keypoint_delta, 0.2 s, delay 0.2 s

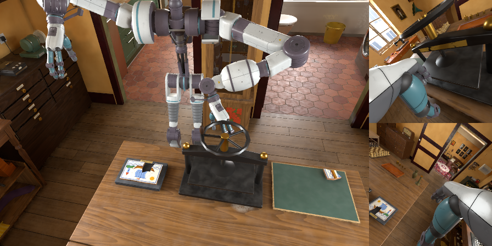R -538 517 978, 0 100 0, -12 0 -99, 119, tips 21 -14 152, 30 130 154, 6 130 155. L 132 938 965, 4 100 -5, -57 6 82, 72, tips 22 -12 153, 30 -104 155, 5 -104 155. Base. Camera 1098, -4 67 74, 100 6 0

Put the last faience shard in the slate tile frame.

R500501500500500500500500500t500500500 L623519478487500498517501511t500500500i500500500m500500500 B500500500
